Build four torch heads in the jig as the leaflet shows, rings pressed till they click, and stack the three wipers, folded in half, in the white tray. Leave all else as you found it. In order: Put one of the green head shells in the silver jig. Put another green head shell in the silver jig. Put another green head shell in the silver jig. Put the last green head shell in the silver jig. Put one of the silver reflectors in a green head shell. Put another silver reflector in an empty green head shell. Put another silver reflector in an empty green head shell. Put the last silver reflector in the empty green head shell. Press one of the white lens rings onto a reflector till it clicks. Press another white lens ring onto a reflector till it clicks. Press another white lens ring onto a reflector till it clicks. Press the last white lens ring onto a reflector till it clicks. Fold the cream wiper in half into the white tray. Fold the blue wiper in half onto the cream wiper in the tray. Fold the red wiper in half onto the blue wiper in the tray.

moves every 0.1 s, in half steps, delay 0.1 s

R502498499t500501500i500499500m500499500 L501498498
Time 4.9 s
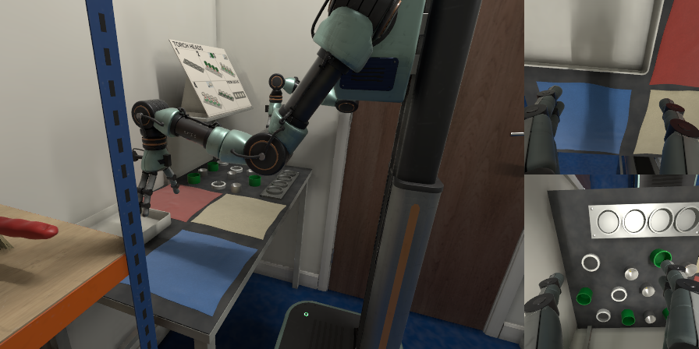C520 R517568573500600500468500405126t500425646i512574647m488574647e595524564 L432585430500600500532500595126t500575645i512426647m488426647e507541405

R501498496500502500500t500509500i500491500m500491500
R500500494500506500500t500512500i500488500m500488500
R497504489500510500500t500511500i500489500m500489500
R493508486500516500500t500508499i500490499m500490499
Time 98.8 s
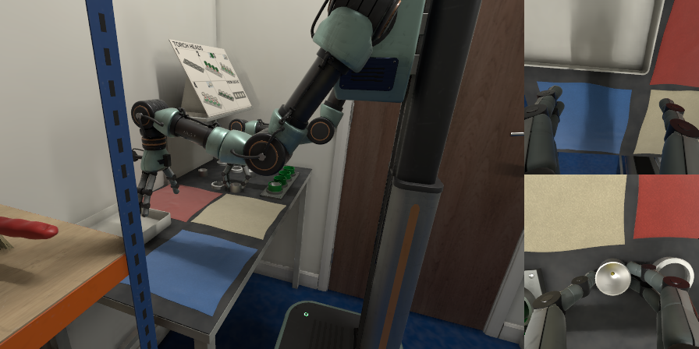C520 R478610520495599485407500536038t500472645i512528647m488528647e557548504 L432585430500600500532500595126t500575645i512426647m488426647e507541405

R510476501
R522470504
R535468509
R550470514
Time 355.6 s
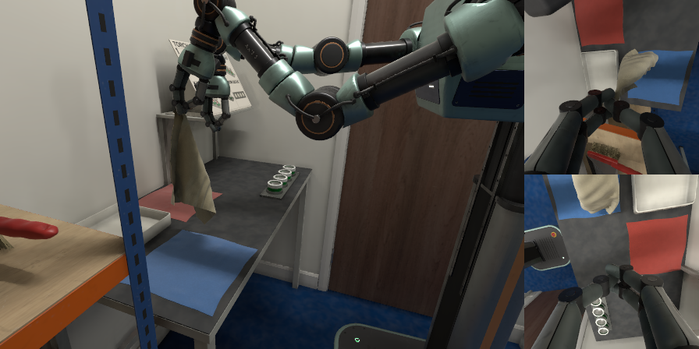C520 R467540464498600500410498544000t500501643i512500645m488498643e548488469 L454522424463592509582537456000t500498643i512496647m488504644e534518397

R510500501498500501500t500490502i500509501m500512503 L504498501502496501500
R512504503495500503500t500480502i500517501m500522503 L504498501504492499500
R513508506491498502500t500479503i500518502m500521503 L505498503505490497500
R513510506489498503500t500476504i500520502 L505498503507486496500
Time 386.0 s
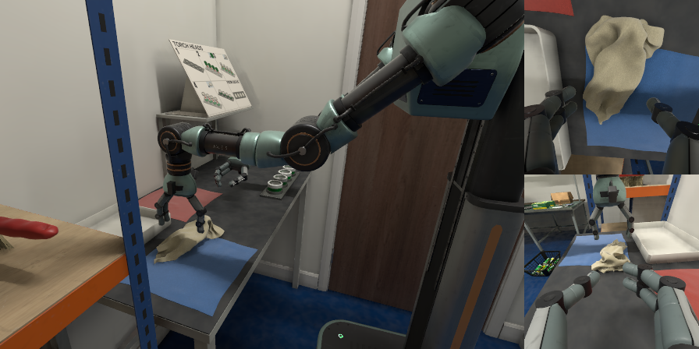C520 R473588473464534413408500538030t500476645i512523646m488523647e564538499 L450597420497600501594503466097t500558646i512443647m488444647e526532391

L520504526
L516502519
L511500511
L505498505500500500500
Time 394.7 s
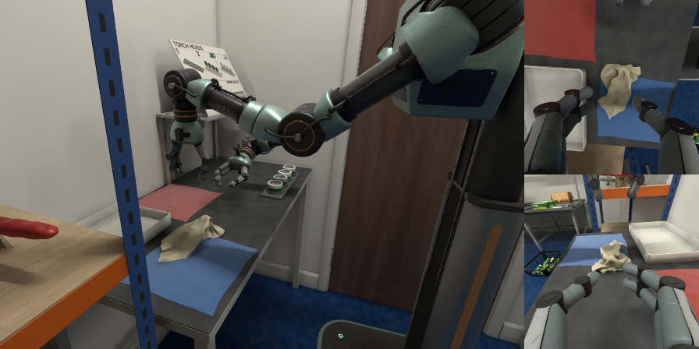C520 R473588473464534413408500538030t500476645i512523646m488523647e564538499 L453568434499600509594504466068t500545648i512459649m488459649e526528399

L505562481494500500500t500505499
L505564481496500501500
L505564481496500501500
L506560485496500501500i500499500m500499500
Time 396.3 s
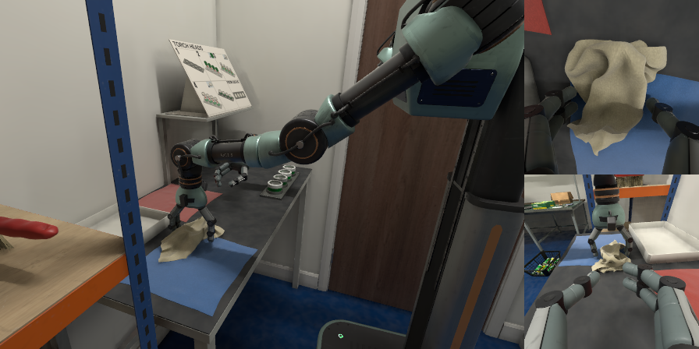C520 R473588473464534413408500538030t500476645i512523646m488523647e564538499 L455610427499600500594501466094t500556646i512445646m488445646e525530395

hold
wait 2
Lt500495499i500506500m500506500
Lt500495499
Lt500495500i500506500m500506500
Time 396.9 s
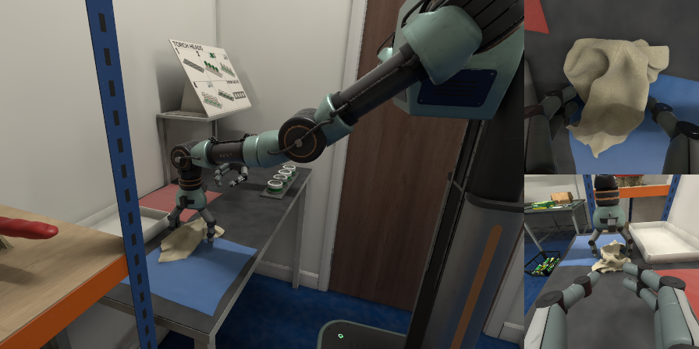C520 R473588473464534413408500538030t500476645i512523646m488523647e564538499 L454611427499600500594501466092t500555646i512446646m488446646e525529395

Li500506500m500506500
Li500506500m500506500
Lt500498500i500506500m500506500
Lt500497500i500506500m500506500
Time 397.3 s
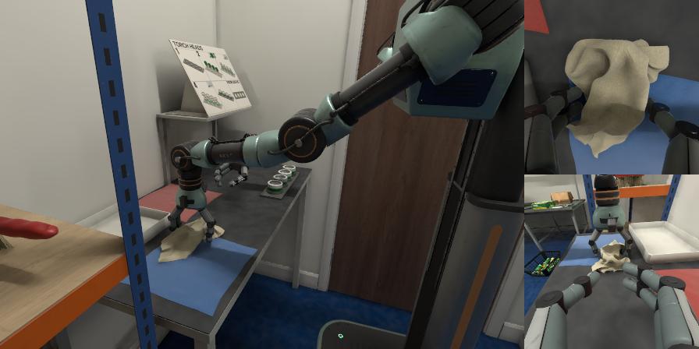C520 R473588473464534413408500538030t500476645i512523646m488523647e564538499 L454611427499600500594501466080t500551646i512453646m488453646e525529395

Lt500496500i500506500m500506500
Lt500496500i500505500m500505500
Lt500496500i500505500m500505500
Lt500496500i500505500m500505500
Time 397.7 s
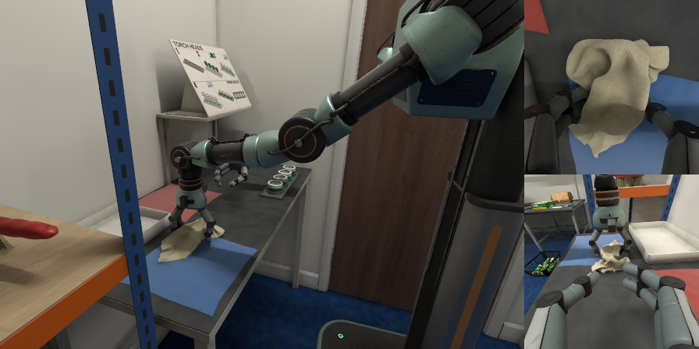C520 R473588473464534413408500538030t500476645i512523646m488523647e564538499 L454611427499600500594501466070t500547646i512460646m488460646e525529395

Lt500495500i500505500m500505500
Lt500495500i500505500m500505500
Lt500495500i500505500m500505500
Lt500495500i500505500m500505500
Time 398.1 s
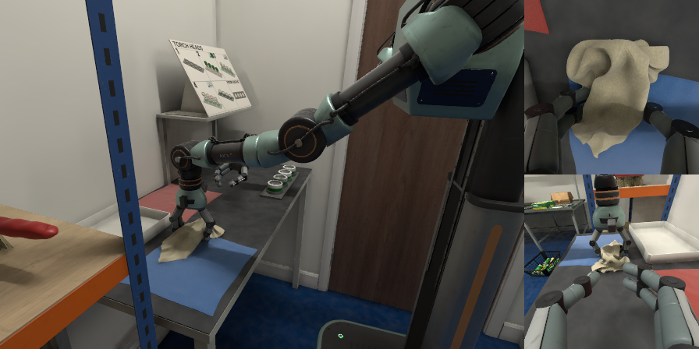C520 R473588473464534413408500538030t500476645i512523646m488523647e564538499 L454611427499600500594501466060t500542645i512465646m488465646e525529395

Lt500495500i500505500m500505500
Lt500495500i500505500m500505500
Lt500495500i500504500m500504500
Lt500495500i500505500m500505500
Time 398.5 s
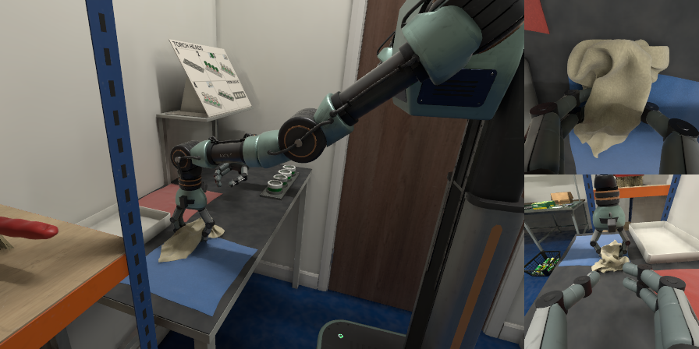C520 R473588473464534413408500538030t500476645i512523646m488523647e564538499 L454611427499600500594501466049t500537646i512470646m488470646e525529395

Lt500495500i500504500m500504500
Lt500495500i500504500m500504500
Lt500495500i500504500m500504500
Lt500495500i500504500m500504500
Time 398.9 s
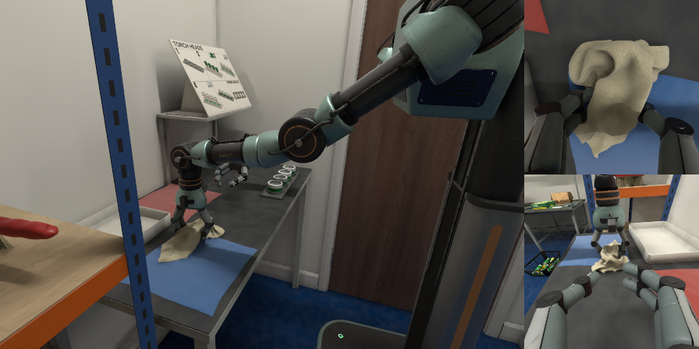C520 R473588473464534413408500538030t500476645i512523646m488523647e564538499 L454611427499600500594501466039t500531646i512474646m488475646e525529395

Lt500495500i500504500m500504500
Lt500495500i500504500m500504500
Lt500495500i500504500m500504500
Lt500495500i500504500m500504500
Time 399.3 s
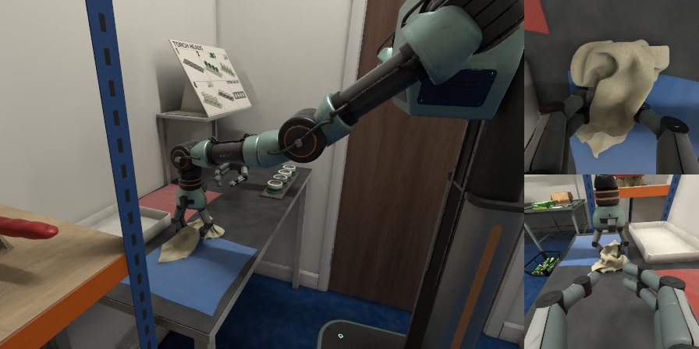C520 R473588473464534413408500538030t500476645i512523646m488523647e564538499 L454611427499600500594501466029t500525646i512479646m488479646e525529395

Lt500495500i500504500m500504500
Lt500495500i500504500m500504500
Lt500495500i500505500m500504500
Lt500495500i500505500m500504500
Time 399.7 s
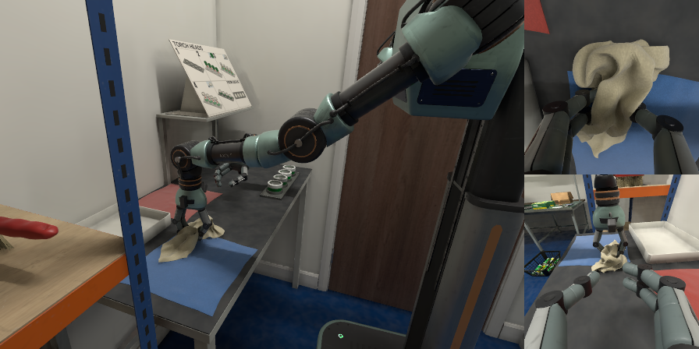C520 R473588473464534413408500538030t500476645i512523646m488523647e564538499 L454611427499600500594501466019t500520646i512483646m488484646e525529395

Lt500495500i500505500m500504500
Lt500495500i500505500m500505500
Lt500495500i500505500m500505500
Lt500495500i500505500m500505500
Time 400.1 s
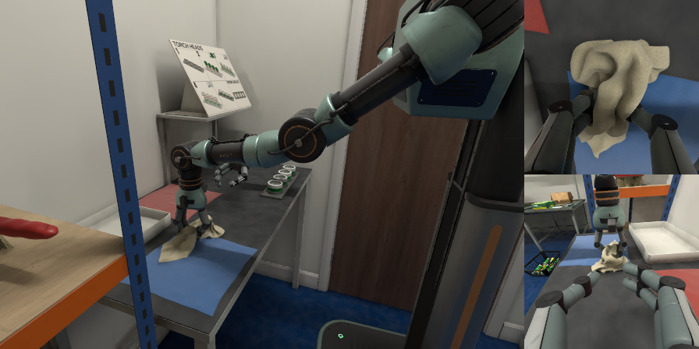C520 R473588473464534413408500538030t500476645i512523646m488523647e564538499 L454611427499600500594501466009t500514646i512488647m488488646e525529395

Lt500494500i500505500m500505500
Lt500494500i500506500m500505500
Lt500493499i500507499m500506499
Lt500498499i500508499m500507499
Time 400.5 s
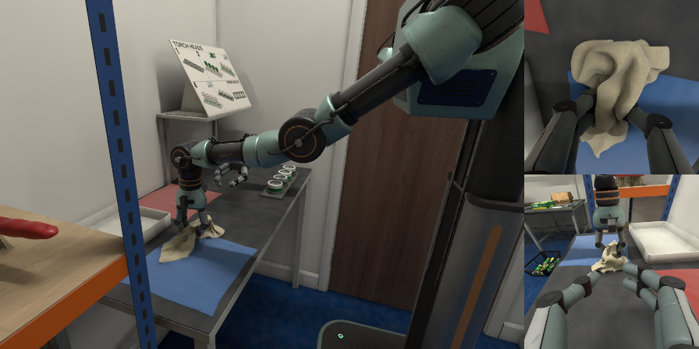C520 R473588473464534413408500538030t500476645i512523646m488523647e564538499 L454611427499600500594501466003t500511647i512491648m488491648e525529395

Li500507498m500508499
Lt500494497i500505497m500504498
Lt500481492i500513494m500512494
Lt500470484i500521489m500519489
Lt500465478i500527485m500525485
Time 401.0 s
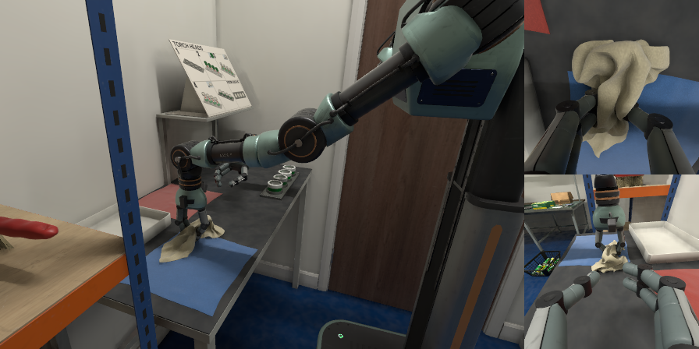C520 R473588473464534413408500538030t500476645i512523646m488523647e564538499 L454611427499600500594501466001t500511647i512492648m488493648e525529395

Lt500466479
Lm500525486
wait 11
L504494499
L504490499
L502482499
L502476499
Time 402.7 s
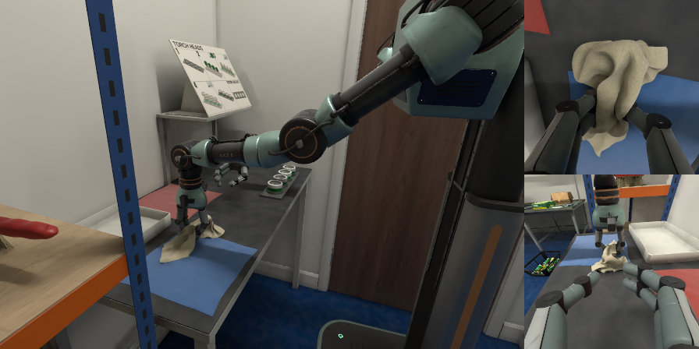C520 R473588473464534413408500538030t500476645i512523646m488523647e564538499 L455610427499600500594501466001t500510647i512492648m488493647e525530395

L504470501
L504464501
L502460501
L502462501
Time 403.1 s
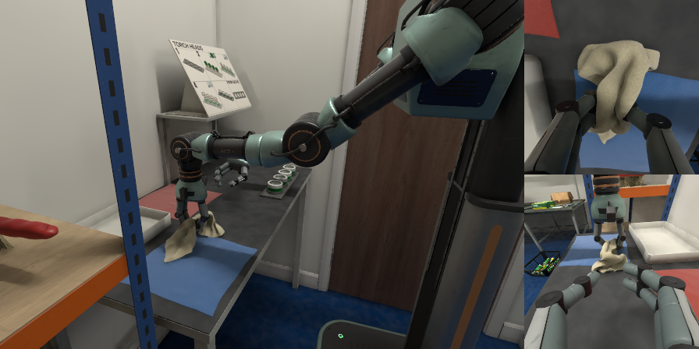C520 R473588473464534413408500538030t500476645i512523646m488523647e564538499 L455604427499600500594501466001t500510647i512492648m488493647e527532395

L502462501
L502464501
L502462501
L502460501502500501500
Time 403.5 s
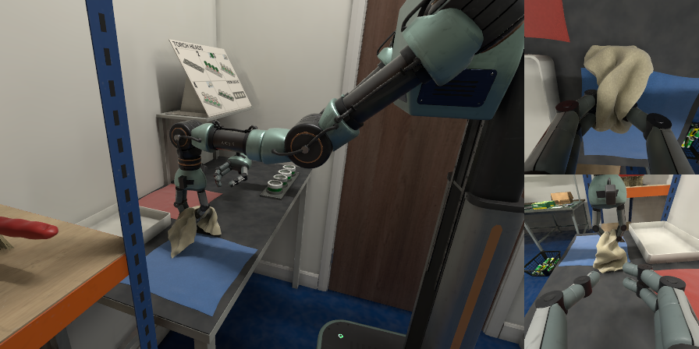C520 R473588473464534413408500538030t500476645i512523646m488523647e564538499 L455596428499600500594501466001t500510647i512492648m488493647e528532395

L501460502
L500460506502500501500
L500456508502500501500
L499454510504500501500
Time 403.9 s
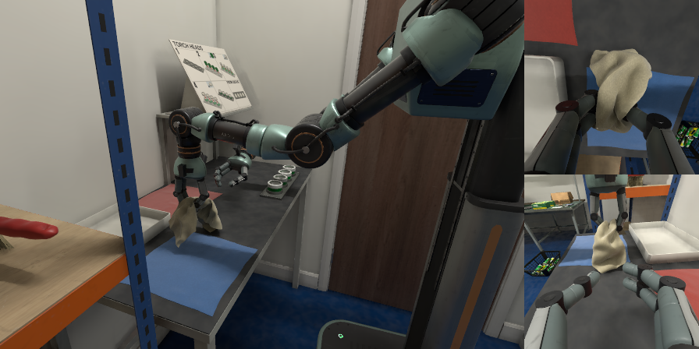C520 R473588473464534413408500538030t500476645i512523646m488523647e564538499 L454588428499600502594502466001t500510647i512492648m488493647e529532396

L499456510504500499500
L499454510504500499500
L499454510504500499500
L499456510504500501500
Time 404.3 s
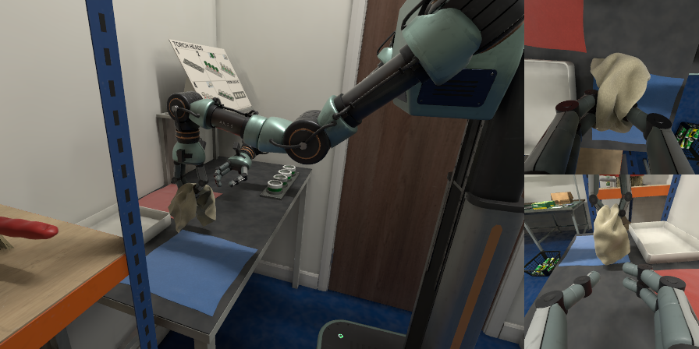C520 R473588473464534413408500538030t500476645i512523646m488523647e564538499 L454578431499600505594503466001t500510647i512492648m488493647e528531397

L499456510506500502500
L499454510
L499456510504500499500
L499456512504500499500
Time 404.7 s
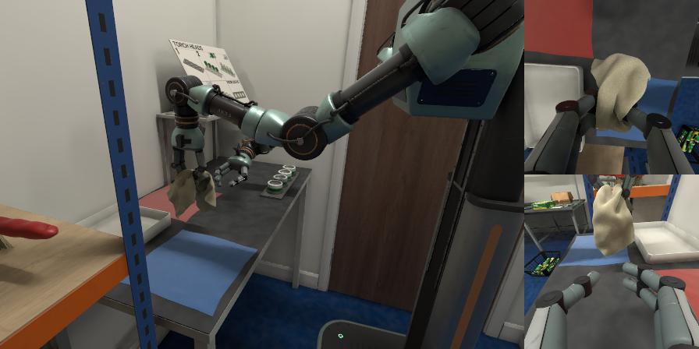C520 R473588473464534413408500538030t500476645i512523646m488523647e564538499 L453569434498600508594505466001t500510647i512492648m488493647e526529399

L500462508504500499500
L500468506504500501500
L501478504
L503486503502500501500
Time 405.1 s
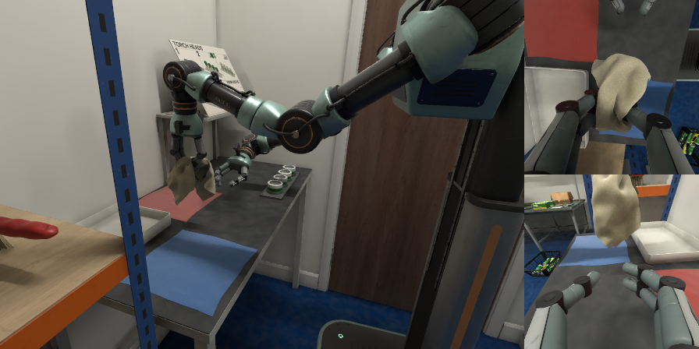C520 R473588473464534413408500538030t500476645i512523646m488523647e564538499 L452561436498599511594506467001t500510647i512492648m488493647e524526400

L502492501
hold
hold
hold
